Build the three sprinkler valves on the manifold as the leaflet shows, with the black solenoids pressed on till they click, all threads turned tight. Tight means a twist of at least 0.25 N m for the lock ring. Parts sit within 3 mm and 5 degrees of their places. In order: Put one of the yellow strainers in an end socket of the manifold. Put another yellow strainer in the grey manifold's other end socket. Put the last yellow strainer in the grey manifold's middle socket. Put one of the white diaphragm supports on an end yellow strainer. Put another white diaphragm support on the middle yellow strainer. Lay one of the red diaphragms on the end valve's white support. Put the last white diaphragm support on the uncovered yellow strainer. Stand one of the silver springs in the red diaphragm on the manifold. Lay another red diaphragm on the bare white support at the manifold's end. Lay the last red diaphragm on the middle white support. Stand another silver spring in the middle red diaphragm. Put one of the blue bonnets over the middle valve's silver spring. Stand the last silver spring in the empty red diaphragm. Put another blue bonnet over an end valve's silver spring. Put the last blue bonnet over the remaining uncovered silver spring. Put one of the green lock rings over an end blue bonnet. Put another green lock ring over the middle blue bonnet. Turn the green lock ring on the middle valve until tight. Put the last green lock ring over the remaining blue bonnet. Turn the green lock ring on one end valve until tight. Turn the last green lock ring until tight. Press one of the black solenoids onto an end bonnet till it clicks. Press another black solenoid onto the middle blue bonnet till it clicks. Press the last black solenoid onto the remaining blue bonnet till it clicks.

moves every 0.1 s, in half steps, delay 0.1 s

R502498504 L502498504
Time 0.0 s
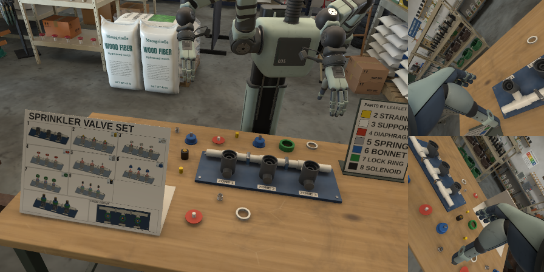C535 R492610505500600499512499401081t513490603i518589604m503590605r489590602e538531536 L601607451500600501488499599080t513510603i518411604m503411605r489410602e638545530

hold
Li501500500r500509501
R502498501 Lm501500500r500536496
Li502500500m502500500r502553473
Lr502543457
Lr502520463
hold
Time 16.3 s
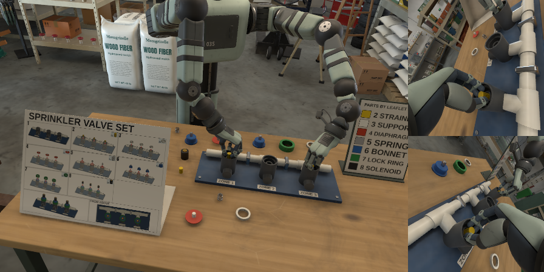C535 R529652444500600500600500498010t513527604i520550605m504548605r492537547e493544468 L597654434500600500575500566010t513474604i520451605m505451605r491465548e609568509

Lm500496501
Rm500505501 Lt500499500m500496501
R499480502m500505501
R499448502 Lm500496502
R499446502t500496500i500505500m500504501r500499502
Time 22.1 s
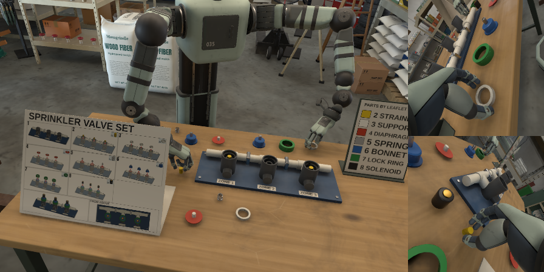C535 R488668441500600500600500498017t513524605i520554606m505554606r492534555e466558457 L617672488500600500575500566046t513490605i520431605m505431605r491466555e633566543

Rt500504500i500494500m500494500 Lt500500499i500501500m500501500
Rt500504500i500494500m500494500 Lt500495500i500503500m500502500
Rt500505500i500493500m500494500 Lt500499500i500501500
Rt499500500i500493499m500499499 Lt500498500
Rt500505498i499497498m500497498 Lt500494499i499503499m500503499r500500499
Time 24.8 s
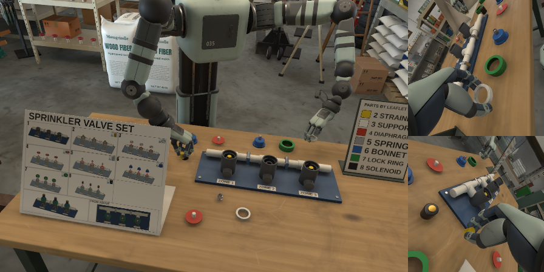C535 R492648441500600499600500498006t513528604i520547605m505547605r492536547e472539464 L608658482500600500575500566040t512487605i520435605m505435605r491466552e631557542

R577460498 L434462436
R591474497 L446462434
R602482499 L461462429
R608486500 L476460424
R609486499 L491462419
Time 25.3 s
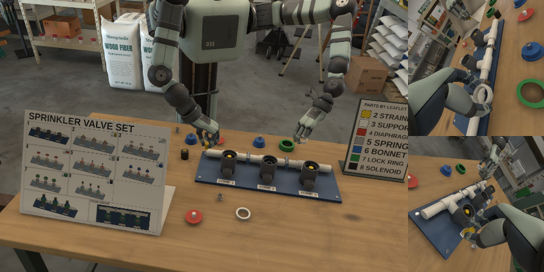C535 R516640440500600500600500498006t513528604i520547605m505547605r492536547e486534470 L594648462500600500575500566040t512487605i520435605m505435605r491466552e623552528

R609486499 L503462415
R609488499 L509462412
R606488499 L512464418
R603488500e532522505 L509472435
R598488501e527524502 L507480458
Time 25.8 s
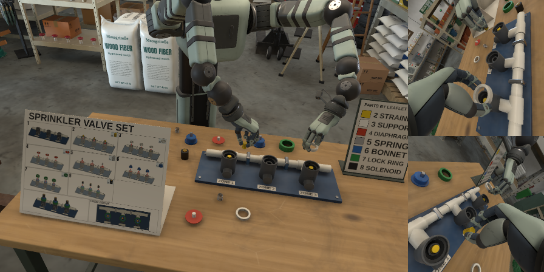C535 R546636439500600500600500498006t513528604i520547605m505547605r492536547e498538475 L596639439499600500575500566040t512487605i520435605m505435605r491466552e613555515

R579490501e522526499 L502488478
R553492502e509522494
R527494502e498514492
R507496500
hold
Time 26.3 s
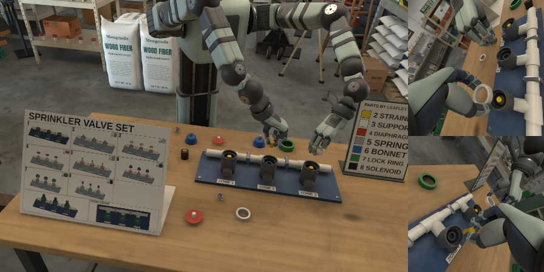C535 R562635440500600500600500498006t513528604i520547605m505547605r492536547e500541474 L597637435499600500575501567040t512487605i520435605m505435605r491466552e611556514

L499498502
hold
R499514502
R500540500
R500562500t499510497
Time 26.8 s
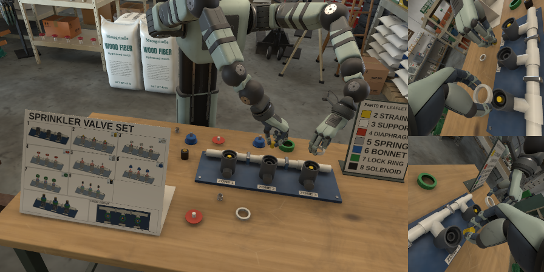C535 R563637439500600500600500498006t513528604i520547605m505547605r492536547e501544473 L597637435499600500575501567040t512487605i520435605m505435605r491466552e611556514

R500572500
R500562500
R499540502 L496498502500502500500
R498518503t500505499i500497499m500497499
Rt501500500i500501500m500499500
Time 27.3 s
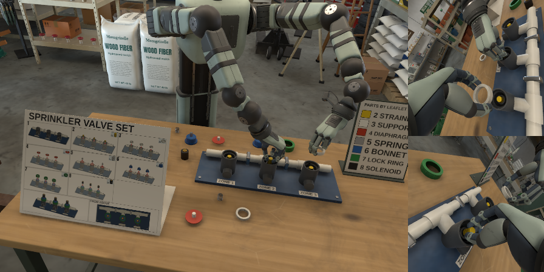C535 R563652439501600500600499498006t512528604i520547605m505547605r492536547e503554470 L597637435499600500575501566040t512487605i520435605m505435605r491466552e611556514

R496506502t500500499m500501500
R496506502t500500499m500501500
Rt499500500i500501500m500502500
Rt499500500i500502500m500503500
R496504502t500498500i500503500m500505501
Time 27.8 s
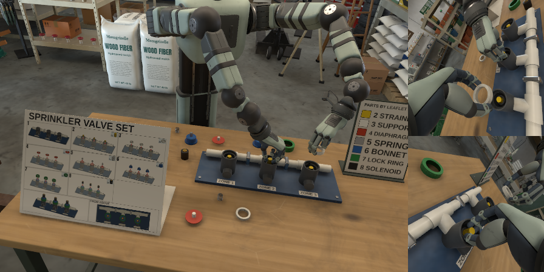C535 R563652439501600500600499498010t512525604i520548605m505547605r492536547e503555470 L597637435499600500575501566040t512487605i520435605m505435605r491466552e611556513

Rm500506501
Rm500507502
Rm500507502
R499500502m500508503
R499496502t500502500i500498500m501503502r500498509
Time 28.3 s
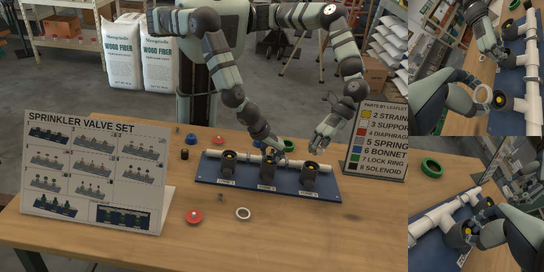C535 R563652439501600500600499498013t512524604i520551605m505549604r492536547e503555470 L597637435499600500575501566040t512487605i520435605m505435605r491466552e611556513

Rt500504500i500495500m501498501
Ri500495500m501496501
Rt500504500i500494500m500495500r500500502
Rt500504501i500494500m500494500
Rt500504500
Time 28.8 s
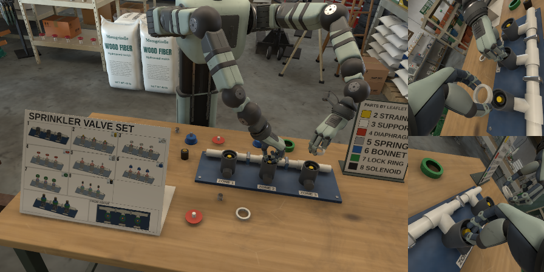C535 R563652439500600500600500498004t513529604i520545606m505546606r492534556e503554470 L597637435499600500575501566040t512487605i520435605m505435605r491466552e611556514

R496498502t500505500m500499499
Rt500506500
Rm500502500
Rt500503498i499498499m500497499
Rt501509496i499495498m499493498r500500498
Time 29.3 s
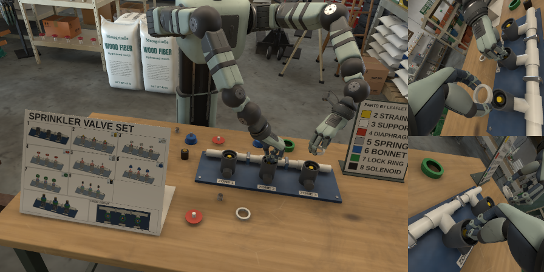C535 R563652439500600500600500498000t512535605i520542606m506544605r492534556e503554471 L597637435499600500575501566040t512487605i520435605m505435605r491466552e611556514

Rt502514494i498493497m499491497
R496494502t501505498i499498499m500497499r500500497
R496474502t500502499
R499456502m500499499r500500498
R499448502r500500498
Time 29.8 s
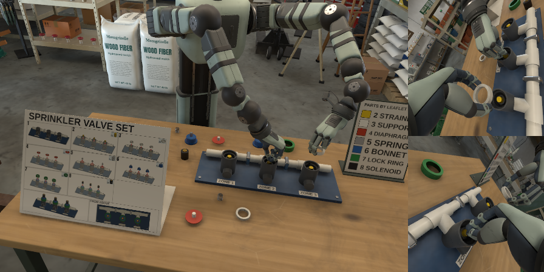C535 R563648439500600500600500498000t512534604i519541605m506541605r492534552e502550472 L597637435499600500575501566040t512487605i520435605m505435605r491466552e611556514

R498448503r500501498
R496448502
R497452501
R497470501
Lt501497500
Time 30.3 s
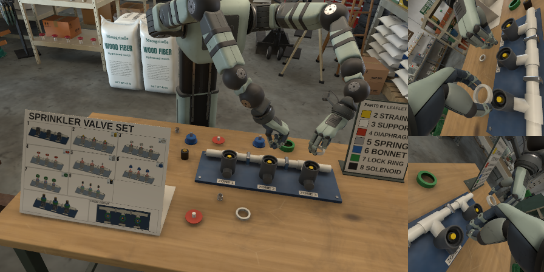C535 R563635439500600500600500498000t512534604i519541605m505541605r492535550e501542474 L597637435499600500575501566040t512487605i520435605m505435605r491466552e611556514

hold
hold
hold
Ri500499500 Lm500501500
Rt500496501i501506502m500507502r500499502
Rt500482502i502518502m501519502r500499504 Lr500500501
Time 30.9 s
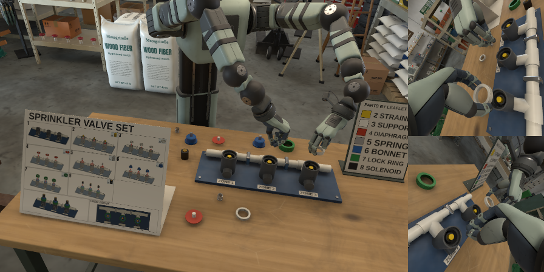C535 R563635439500600500600500498000t512534604i520542605m505542605r492535550e501542474 L597637435499600500575501566040t513487605i520435605m505434605r491466552e611556514

Rt500473501i502528500m500526501r500499504
Rt500476499i500522499m500523499r500500503
Rt500486499i499516498m499515499r500500502 Lt500498500
hold
hold
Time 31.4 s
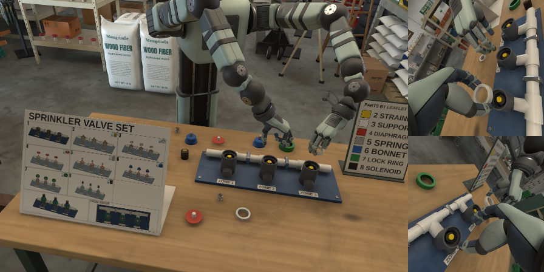C535 R563635439500600500600500498052t512507605i520571606m505571606r492534555e501542474 L597637435499600500575501566040t513487605i520435605m505434606r491466553e611556514

hold
hold
Lt500497499
hold
hold
Lt500495500i500502500m500502500r500500499
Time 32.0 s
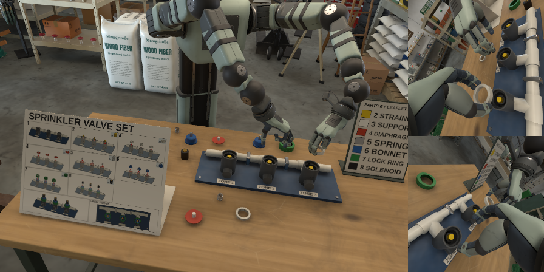C535 R563635439500600500600500498055t512506605i520573605m505573606r492534556e501542474 L597637435499600500575501566040t513487604i520435605m505434606r491466553e611556514

Lt500494500i500503500
Lm500503499r500499498
hold
Lt500496499m500502499
Lt500497500i500502500
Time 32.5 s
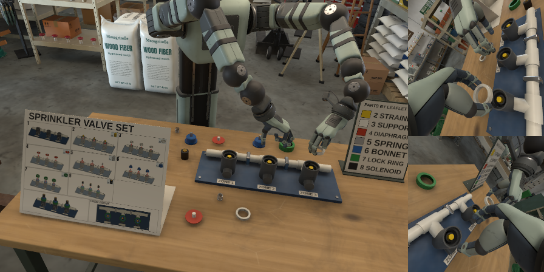C535 R563635439500600500600500498055t512506605i520573605m505573606r492534556e501542474 L597637435499600500575501566039t513487605i520435606m505435605r491465551e611556514

Lm500501500r500501501
Lt500498500
L497502501i499501500r500501502
R491504492500504500500 L496520500
R483512478500510500500 L493540496
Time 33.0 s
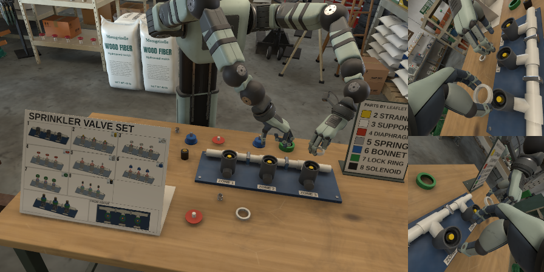C535 R563635438500600500600500497055t512506605i520573605m505573606r492534556e501542474 L597639435499600500575501566040t513488605i520435606m505435605r491466553e611557513

R472524454500520500500 L493554496m500501500r500500501
R460536435500528500500 L495558497
R452542426500534500500 L496540500
R449544422497536501500 L496520502
R449544419497536501500 L498506503t500499500i500501500m500501500
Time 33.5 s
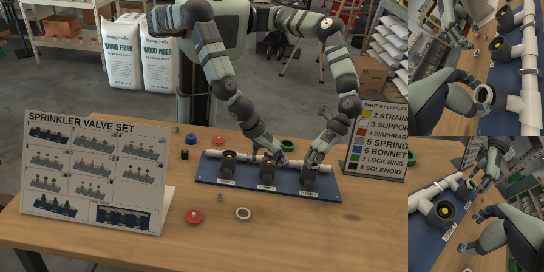C535 R553645420500600500596500471055t512506605i520573605m505573606r492534556e496551467 L597651433499600500575500566040t513487605i520435606m505434605r491466554e609566510

R450546420500536500500 Lt500501500i500499500m500499500
R453544424500534500500 L498500503
R457540432498532499500 Lt500501500i500499500m500498500
R468528450498524499500 Lt500502500i500498500
R480514471498514499500 Lt500503500i500496500m500497500
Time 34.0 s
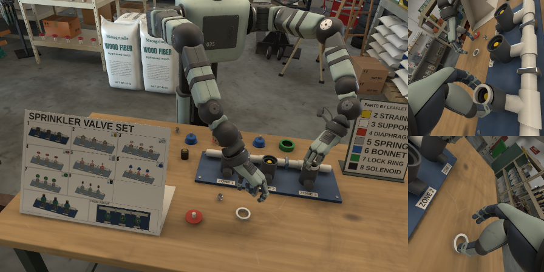C535 R541657400500600501583500444055t512506605i520573605m505573606r492534556e490566462 L597652434500600500575500566043t513489605i520433606m505433606r491466554e609566510

R490504489 Lt500503500m500497500
R497500501499502502500
R499498502 Lr500500501
hold
Lr500500501
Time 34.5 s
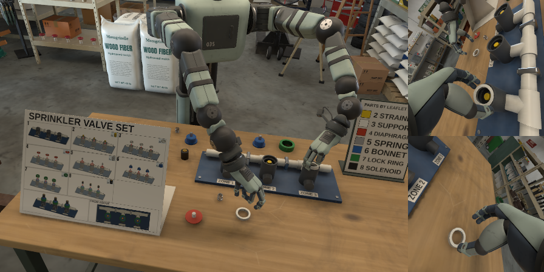C535 R540657398500600500581500442055t512506605i520573605m505573606r492534556e490568461 L597652434499600500575500566049t512492605i520430606m505430606r491466555e609566510

R498498503
Lr500500501
R500496504
R499496506 L497496505
hold
L498498503
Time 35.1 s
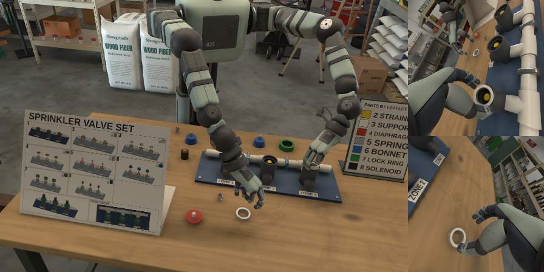C535 R540657399500600500581500442055t512506605i520573605m505573606r492534556e490567461 L596651434500600500575500566049t513492605i520430606m505430606r491466556e610566510

hold
R499498502
L499488502
L498468503
L493464493
L480480471
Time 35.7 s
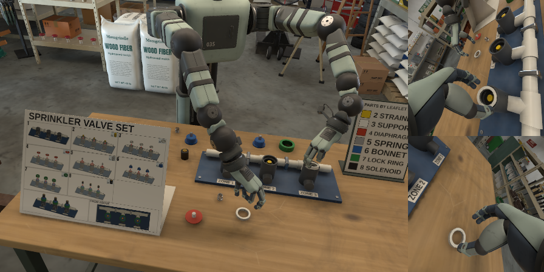C535 R541657399500600500581500442055t512506605i520573605m505573606r492534556e490567461 L596647433499600500575501566049t513492605i520430606m505430606r491466556e609563510

R498498503 L469494455
L466500451
L474502463
L486508484
L496512502
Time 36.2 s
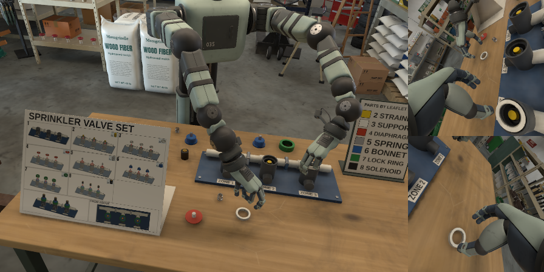C535 R540657399500600500581500442055t512506605i520573605m505573606r492534556e490567462 L590647422499600500575500566049t513492605i520430606m505430606r491466556e600570503

L500512507
L500510507
L499508506
L499508509
L499508509
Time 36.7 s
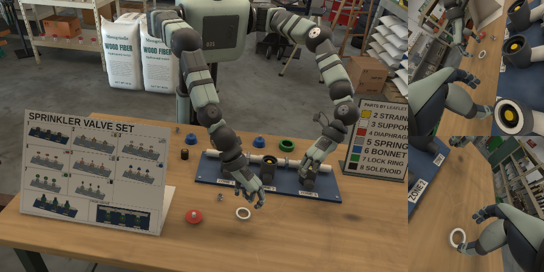C535 R541657399500600500581500442055t512506605i520573605m505573606r492534556e490567462 L590651423499600500575500566049t513492605i520430606m505430606r491466556e600572503

hold
hold
L498490503
L498474503
L500470504
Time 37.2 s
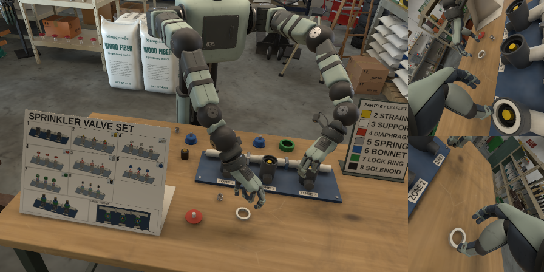C535 R541657399500600500581500442055t512506605i520573605m505573606r492534556e490567462 L590649424499600500575501566049t513492605i520430606m505430606r491466556e601570504

L500480504
hold
L498498503
hold
R494508501
R491526499
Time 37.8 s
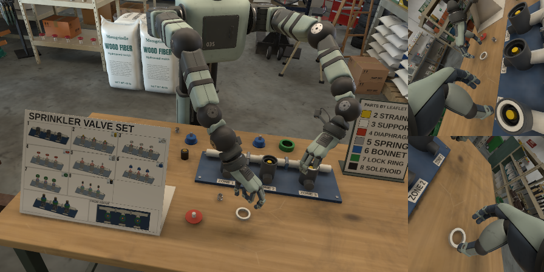C535 R541657399500600500581500442055t512506605i520573605m505573606r492534556e490568461 L590647424499600500575501566049t513492605i520430606m505430606r491466556e601569504

R489544498
R491554499
R494548501t500502500i500496500m500496500
R498532503t500504500i500495500m500495500
R500516504t500504500i500495500m500495500
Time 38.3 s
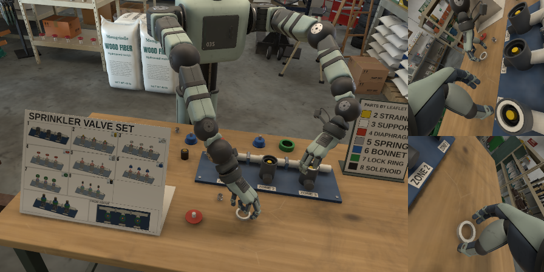C535 R539669398500600500581500442052t512507605i520571605m505571606r492534556e489581462 L590647424499600500575500566049t513492605i520430606m505430606r491466556e601569504

Rt500504500i500495500m500495500
Rt500504500
Rt500504500
R498500503t500502500i500498500m500498500
Rt500507499i499496500m500495499r500500498
